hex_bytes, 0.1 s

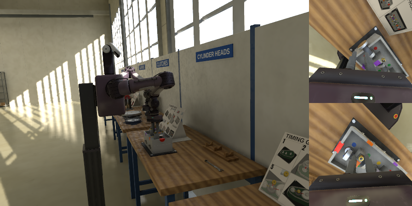R -18 426 1594, 0 100 0, -85 0 52, 22. L -60 381 1810, 0 100 1, 86 0 -51, 22. Base. Camera 579, -1 13 99, 100 6 0

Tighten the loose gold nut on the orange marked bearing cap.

8037FD8088078017A3C0F7FD8047FF800800800CD5800800800
